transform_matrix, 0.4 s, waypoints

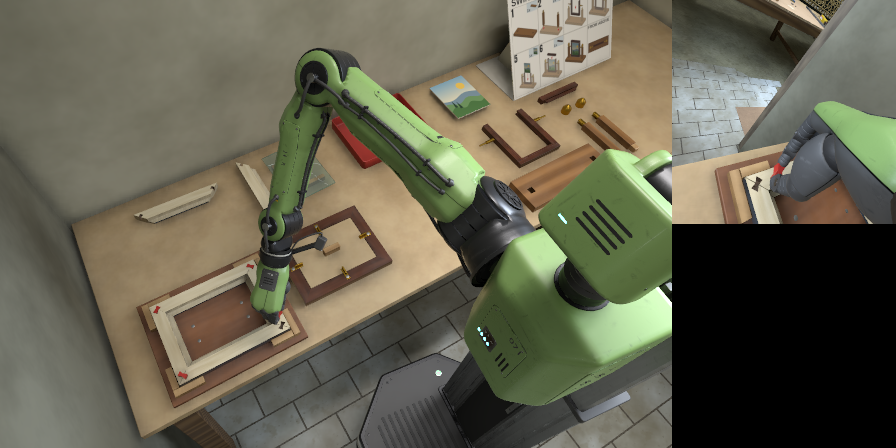R 385 -301 923, 0 0 -100, 63 77 0, 4, tips 15 34 124, 16 61 125, 6 45 64, -10 42 57. Base. Camera 437 134 1922, -21 -50 -84, -92 38 1
matrix: -0.774 0.633 0.000 0.385 0.633 0.774 -0.002 -0.301 -0.001 -0.002 -1.000 0.923; gripper: 0.004; thumb: 0.015 0.034 0.124; index: 0.016 0.061 0.125; middle: 0.006 0.045 0.064; ring: -0.010 0.042 0.057
base: 0.000 0.000 0.000

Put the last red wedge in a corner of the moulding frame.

matrix: -0.774 0.633 -0.001 0.386 0.633 0.774 -0.002 -0.301 -0.001 -0.001 -1.000 0.886; gripper: 0.000; thumb: 0.016 0.042 0.122; index: 0.016 0.055 0.124
